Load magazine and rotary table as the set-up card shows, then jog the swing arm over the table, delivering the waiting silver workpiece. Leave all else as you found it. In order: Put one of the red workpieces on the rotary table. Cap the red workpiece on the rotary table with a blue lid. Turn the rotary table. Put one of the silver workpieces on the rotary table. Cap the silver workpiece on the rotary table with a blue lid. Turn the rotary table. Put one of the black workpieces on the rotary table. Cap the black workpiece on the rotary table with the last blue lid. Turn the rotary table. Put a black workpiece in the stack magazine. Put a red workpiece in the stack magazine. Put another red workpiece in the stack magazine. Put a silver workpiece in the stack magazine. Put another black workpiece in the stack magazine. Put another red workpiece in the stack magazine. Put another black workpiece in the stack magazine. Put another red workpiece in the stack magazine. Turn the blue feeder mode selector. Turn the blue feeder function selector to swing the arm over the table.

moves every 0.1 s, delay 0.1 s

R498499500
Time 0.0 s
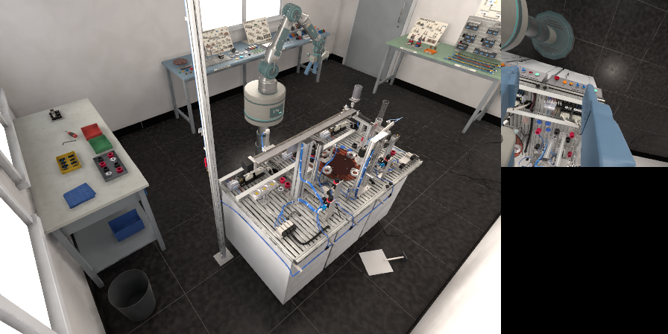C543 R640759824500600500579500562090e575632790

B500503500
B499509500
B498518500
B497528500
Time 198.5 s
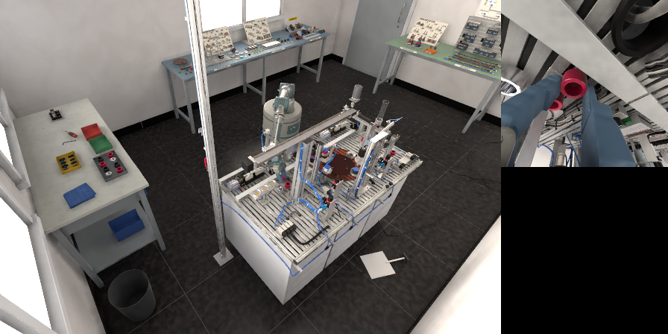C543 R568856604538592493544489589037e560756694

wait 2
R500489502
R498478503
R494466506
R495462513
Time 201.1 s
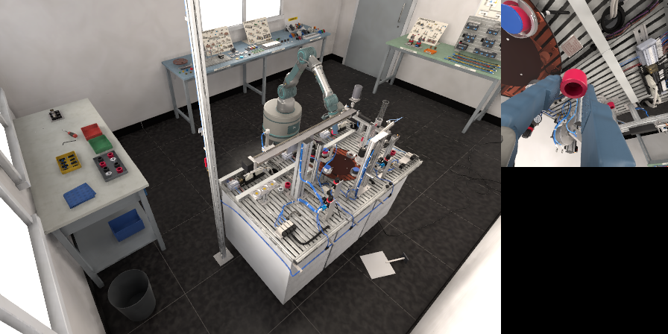C543 R671800682533594500524492597037e607689752

R559472530499497498500
R559472530499497498500
R559471529500497498500
R559471527500497498500
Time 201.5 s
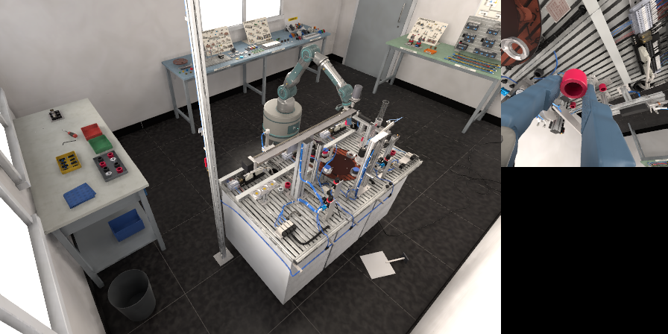C543 R697789695534594500519493598037e614690758

R559471526
R559471526500498498500
R559469524500497498500
R559468521500497498500
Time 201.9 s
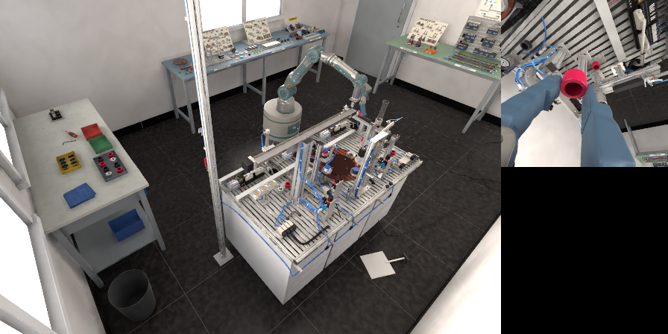C543 R723777707535594501516493598038e626694760

R559467516501498497500
R557467512501498497500
R552468509
R544472508500499498500
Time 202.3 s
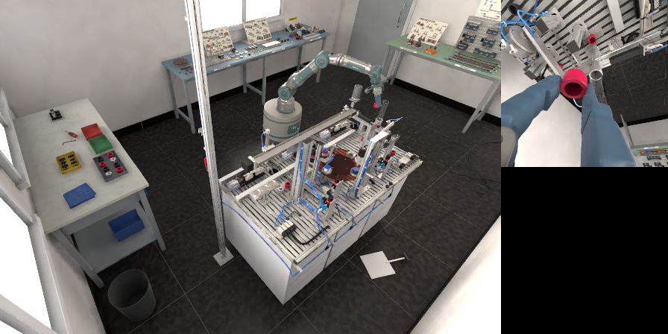C543 R749763714536593503513492599038e643707757

R532480505500499498500
R520487503500499498500
R508493501
hold
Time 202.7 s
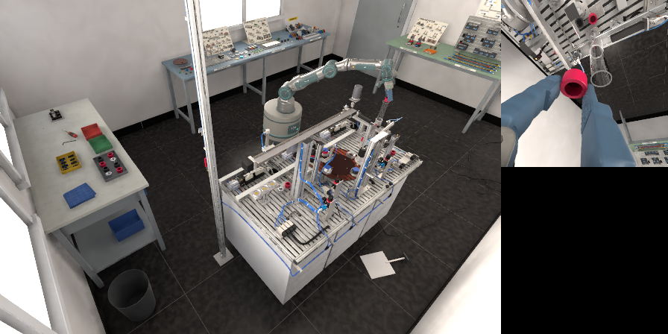C543 R762756716538593503511492599037e654720754

R497498500
hold
R499500502
R502504511500500501500
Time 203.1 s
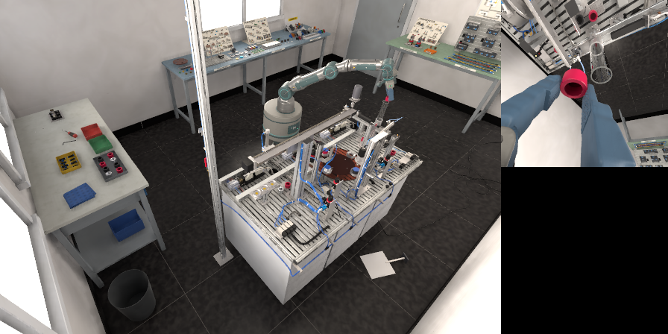C543 R762755716538592503511492599037e655720754

R505508521500500502500
R507511527500500503500
R507512528500500503500
R504514521500500502500
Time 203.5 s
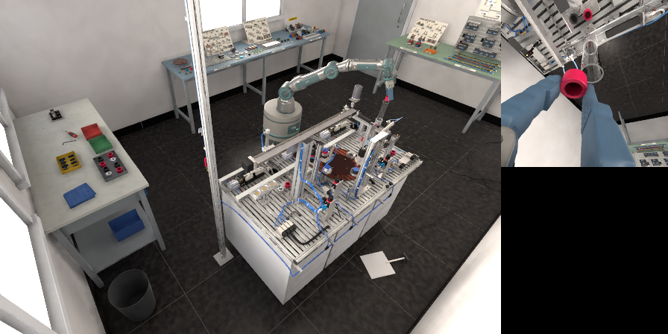C543 R766760725535594503511492599037e657721759

R501514513
R499510505
R499508502500500500500
R498506501
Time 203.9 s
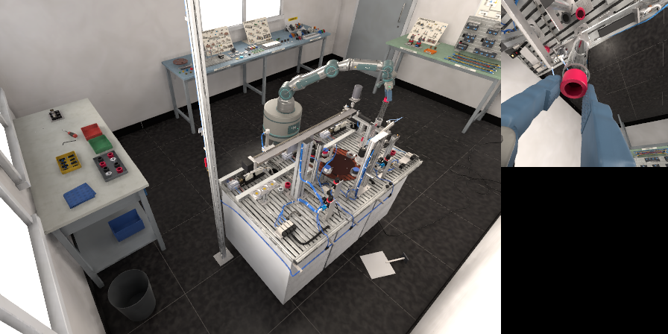C543 R767765730533594503512492599037e657719761

R498505501
R498506500
R499507500
R499507501
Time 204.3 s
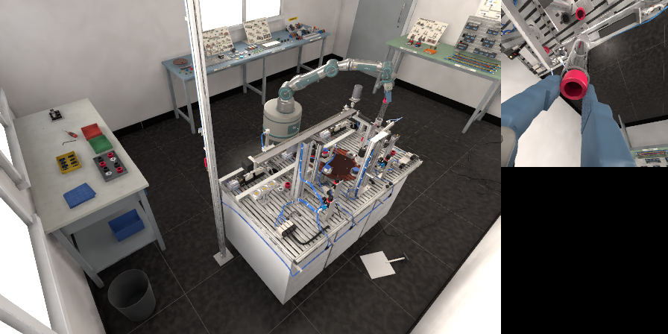C543 R767767730533594503512493599038e657719761

hold
R501503501
hold
hold
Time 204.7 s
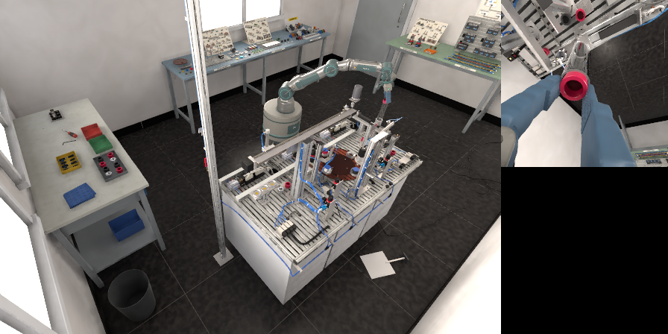C543 R766769730533594503512493599037e657719761

hold
R501500501
R502499501
R502498501
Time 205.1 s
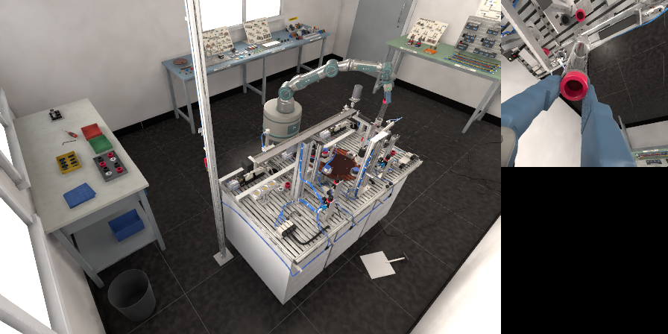C543 R766768730532595503512493599037e657719761

R502497500
R502497500
R501496500
hold
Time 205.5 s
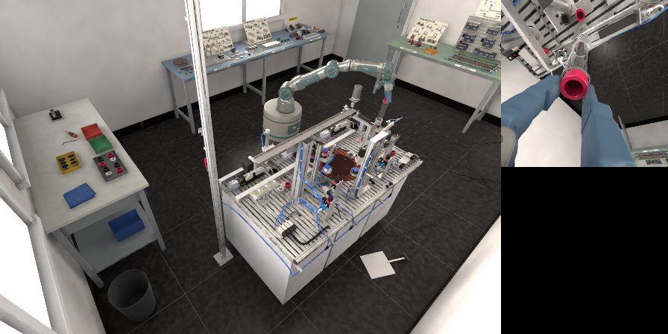C543 R767768730532595503512492599037e658720761

R498498500
hold
hold
R498498500500500500500
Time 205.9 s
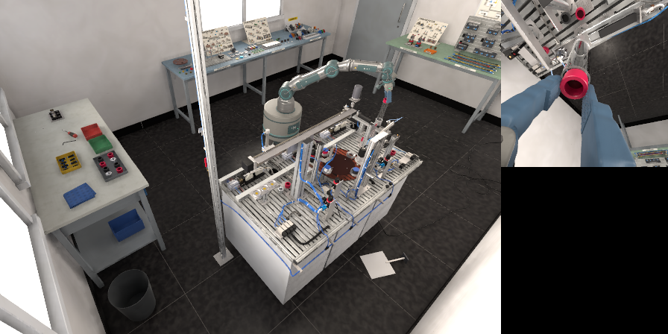C543 R767768730533594503512492599037e657719761

R497498500499500503500
R496498500499500505500
R496500501499500504500
R496501501
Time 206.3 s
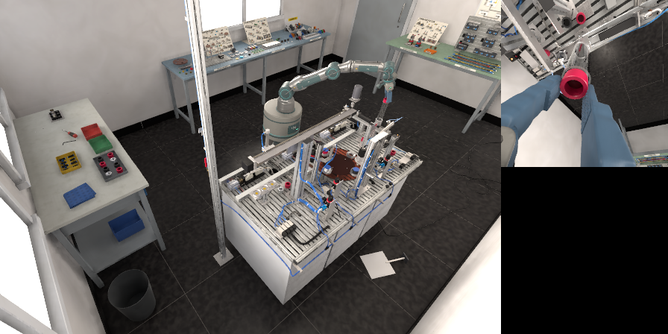C543 R767768730528596502512494599037e661724761

R496501501
R497502500
hold
hold
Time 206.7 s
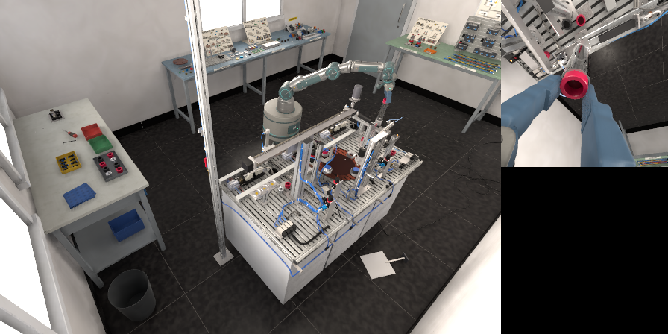C543 R767769730528596502512494599037e660724761

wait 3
R497499500
R495499500
hold
R497498501
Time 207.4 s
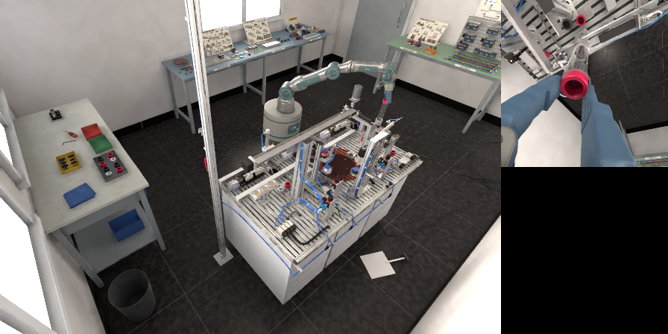C543 R766769730528596502512494599037e659722761

R497499500
hold
hold
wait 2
R497498500500500500510
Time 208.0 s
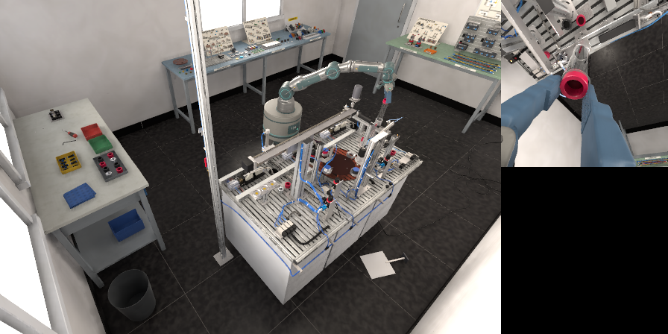C543 R766769730528596502512494599037e660723761

R496498500
hold
hold
hold
R499500501
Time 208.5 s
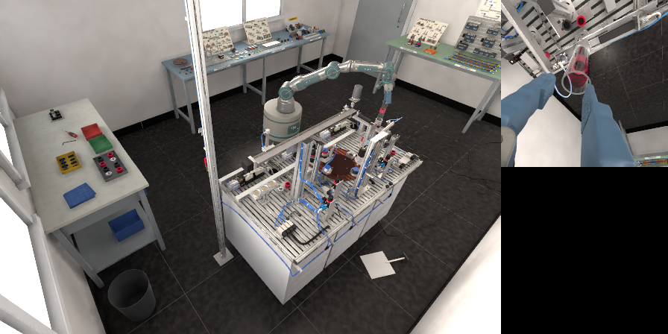C543 R766769729528596502512494599047e659722761

hold
hold
hold
R494493503500500500497
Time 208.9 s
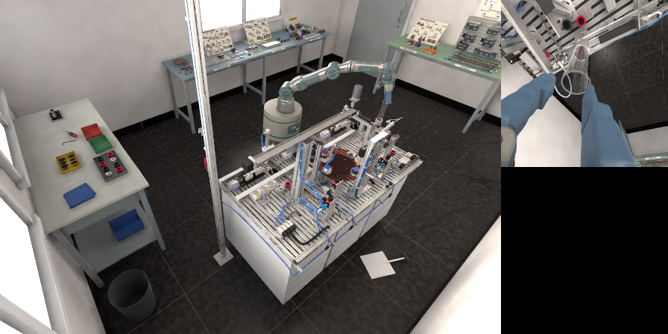C543 R766769729528596502512494599047e660723761

R489486506
R483481515
R477482525499500500506
R464490519498499501500
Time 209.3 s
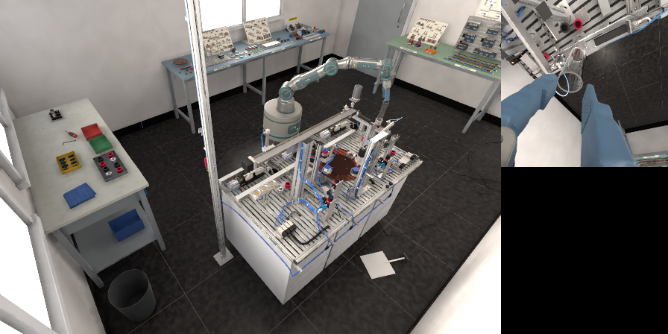C543 R760763736528596502512495599047e652712766

R450503499495497501500
R442513480493495502500
R439519472493495503500
R439521471493495503500
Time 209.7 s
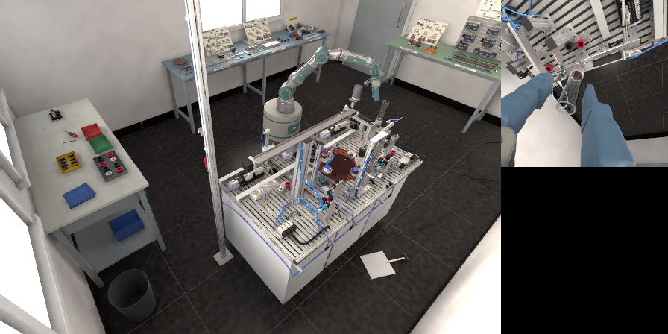C543 R737768730526596495506504600050e632695769

R438521472492495503500
R436520475492495504500
R435520477492494505500
R435520479493494506500
